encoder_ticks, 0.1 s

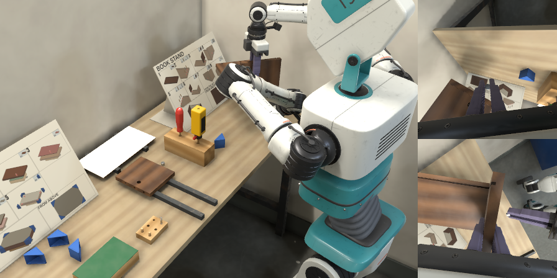R joints 113 27 -110 66 115 -90 156, 563 -193 1062, -3 4 -100, -87 49 4, 16. L joints 106 -9 -117 104 41 -66 -29, 476 -158 966, 72 -32 -62, -3 87 -49, 13. Torso joints 385. Base. Camera -427 1071 1947, 56 -58 -59, -72 -70 0
3331,2351,796,2802,3354,1023,3818,16,3251,1947,713,3236,2511,1302,1717,13,385,0,0,2048

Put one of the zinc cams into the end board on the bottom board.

3331,2359,806,2827,3327,1037,3844,0,3288,1918,685,3224,2497,1307,1529,0,389,0,0,2048
